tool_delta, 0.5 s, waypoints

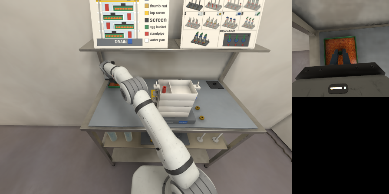R -257 531 758, 0 87 49, 100 0 -1, 13. Base. Head 1 43. Camera 572, 0 68 73, 100 0 0

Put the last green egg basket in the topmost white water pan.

R508505478500502500487 B500500500
